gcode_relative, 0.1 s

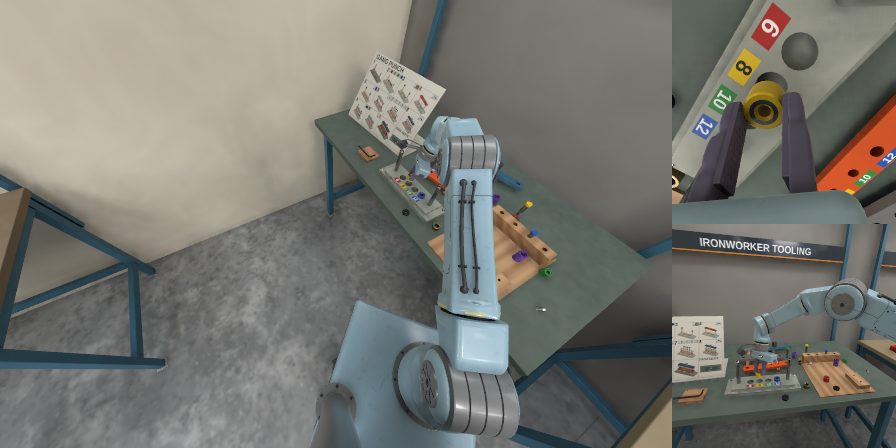R 719 164 74, -4 26 -96, 99 16 0, 26. Camera 5 210 699, 51 20 -84, 36 -93 0

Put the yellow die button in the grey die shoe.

G91 G1 X0.2 Y-0.3 Z-3.3 A0.0 B0.0 C0.0 S1.0
